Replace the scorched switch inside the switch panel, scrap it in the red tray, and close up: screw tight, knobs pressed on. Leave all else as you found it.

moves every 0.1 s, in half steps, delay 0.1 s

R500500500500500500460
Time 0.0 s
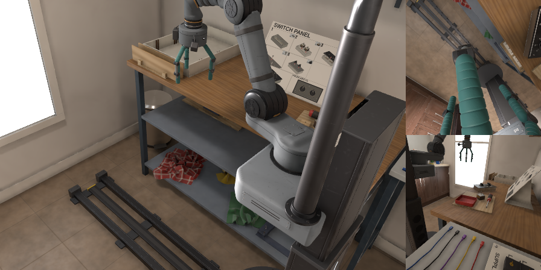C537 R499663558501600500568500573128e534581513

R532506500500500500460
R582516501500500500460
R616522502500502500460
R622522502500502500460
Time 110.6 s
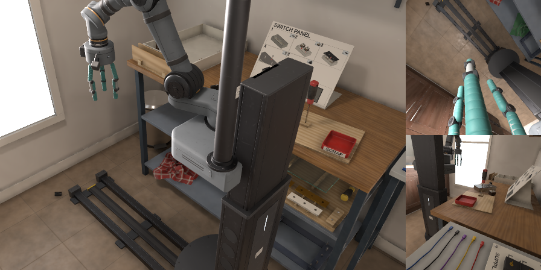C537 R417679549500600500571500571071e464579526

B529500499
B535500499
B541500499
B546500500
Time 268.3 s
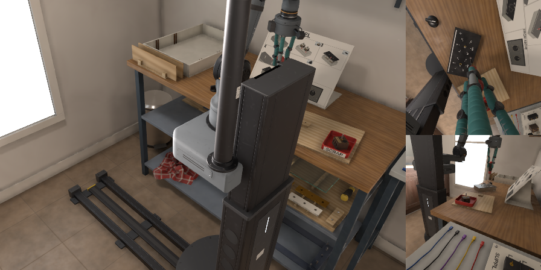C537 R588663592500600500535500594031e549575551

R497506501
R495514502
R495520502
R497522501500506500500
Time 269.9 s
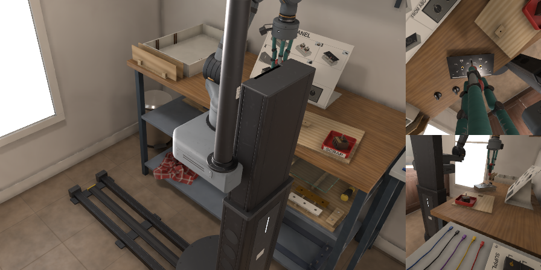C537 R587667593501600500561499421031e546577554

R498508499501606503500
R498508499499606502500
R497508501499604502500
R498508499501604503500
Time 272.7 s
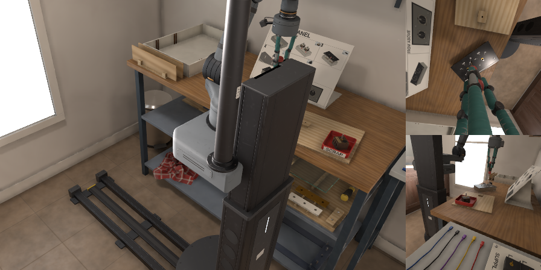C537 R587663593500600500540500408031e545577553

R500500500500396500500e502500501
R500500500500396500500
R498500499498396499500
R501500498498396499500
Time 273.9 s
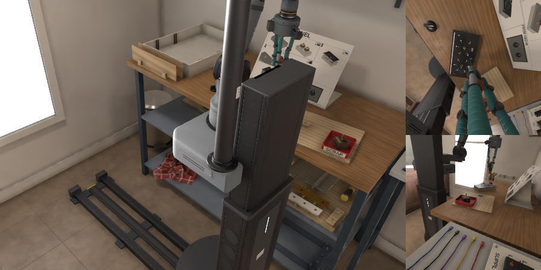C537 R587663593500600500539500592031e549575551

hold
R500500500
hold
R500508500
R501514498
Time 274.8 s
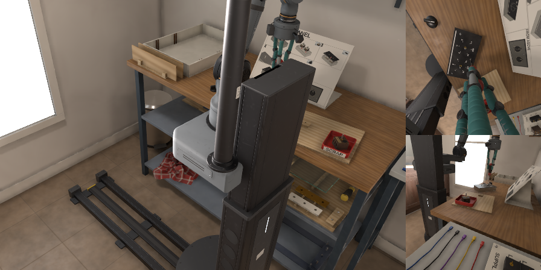C537 R587667593500600500537500593031e550575552

R500508500500602500500
R500508500499604502500
R500508500499604502500
R500508500499604502500
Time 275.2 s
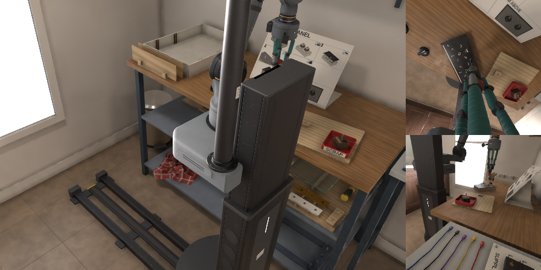C537 R587667593500600500589500546031e548575552

R500508500499604502500
R500508500499606502500
R498508499499606502500
R498508499499604502500
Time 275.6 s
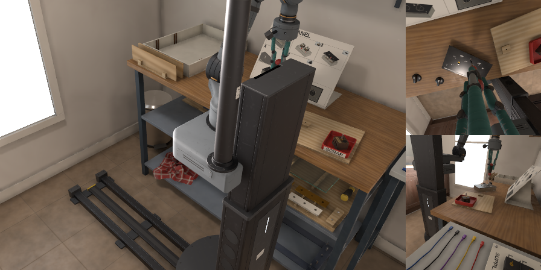C537 R587667593500600500595500469031e547576553

R498508499499604502500
R498508499499606502500
R498508499499606502500
R498508499499606502500
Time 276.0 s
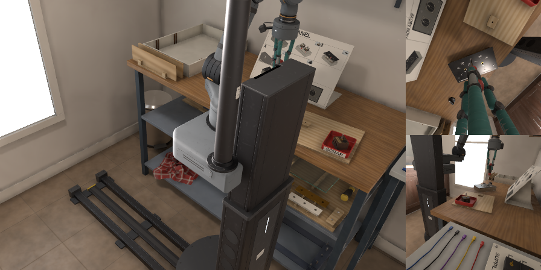C537 R587667593501600500535500406031e546578554

R497508501499604502500
R497508501499604502500
R497508501499606502500
R498508499501606503500
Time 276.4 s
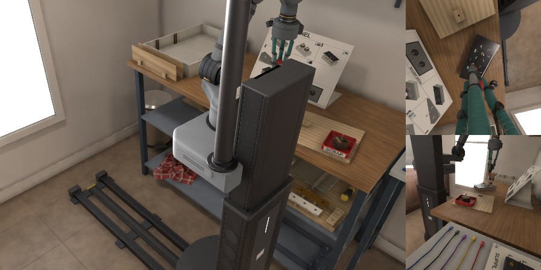C537 R587667593501600500466500406031e545579555

R498508499501606503500
R497508501499604502500
R497508501499604502500
R499508502499606502500
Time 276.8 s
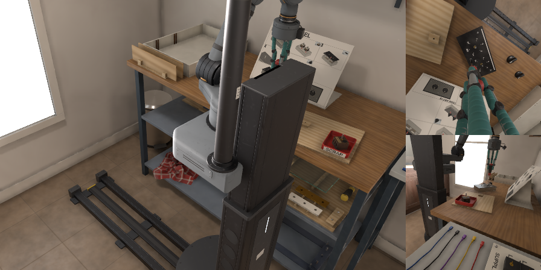C537 R587667592500600500409500458031e545580555

R499508502499606502500
R499504502500598500500
R498490499500560500500
R500476500500514500500
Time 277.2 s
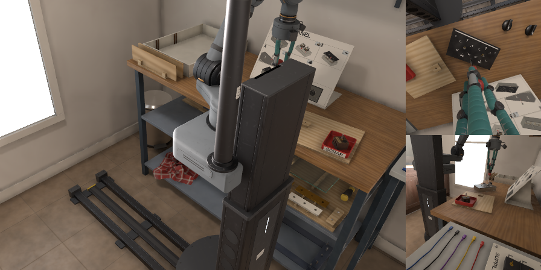C537 R587667593500600500406500535031e544581555

R500478500500460500500
R500492500500416500500
R500500500500400500500
R499500502500398500500
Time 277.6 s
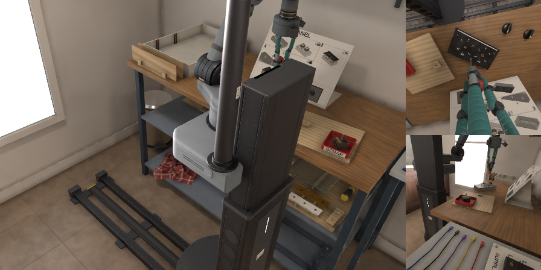C537 R587663593500600500400500501031e544579555

R500498500500396500500
R500500500500396500500
R500500500500396500500
R500500500500396500500
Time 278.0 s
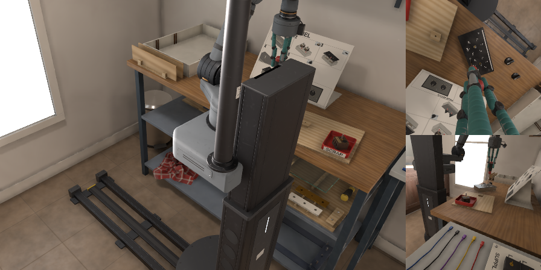C537 R587663593500600500423500437031e544578554

R500498500500398500500
R500500500500398500500
R500500500500396500500
R500500500500396500500
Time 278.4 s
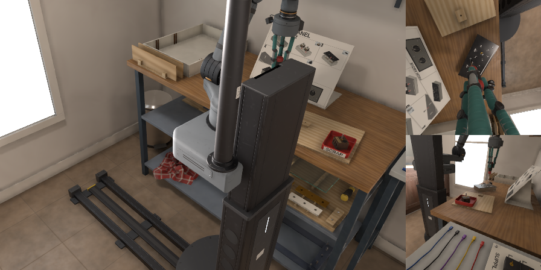C537 R587663593500600500501500400031e545577553

R500500500500396500500
R500498500499396502500
R500498500497396501500
R500500500500396500500
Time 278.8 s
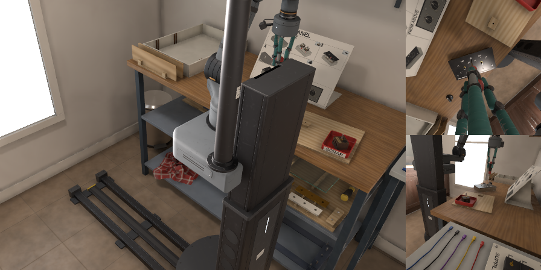C537 R587663593500600500573500431031e547576553

R500500500500396500500
R500500500500396500500
R500500500500396500500
R500500500500396500500
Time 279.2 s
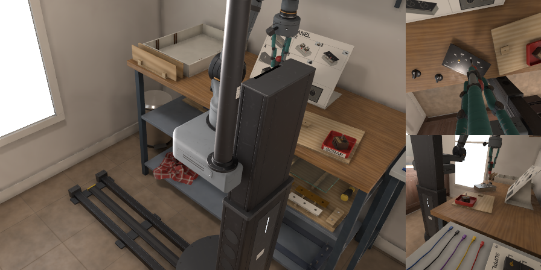C537 R587663593500600500600500495031e548575552

R500500500500398500500e501500498
R500500500500398500500
R498500499500396500500
R500500500500402500500
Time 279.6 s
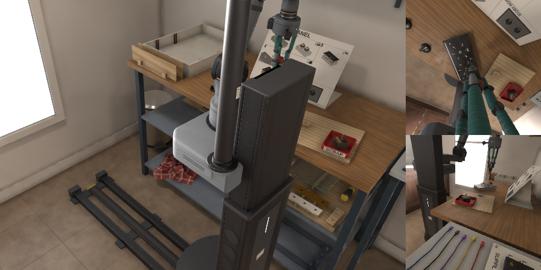C537 R587663593500600500574500567031e549575551

R502500501500440500500
R500498500
R498498499500498500500
hold
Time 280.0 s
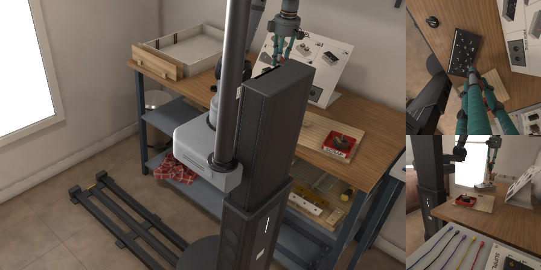C537 R587663593500600500535500594031e550575551

hold
R502508501500500500500
R500516500
R500520500
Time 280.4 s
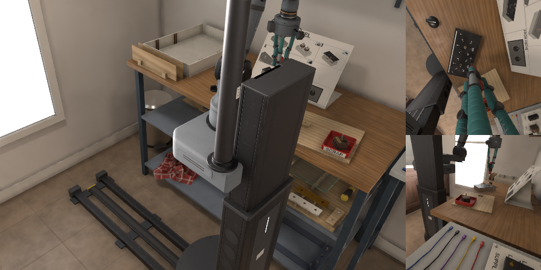C537 R587664593500600500535501594031e550575551

R500520500500506500500
R500512500500544500500
R500508500500584500500
R500508500500602500500
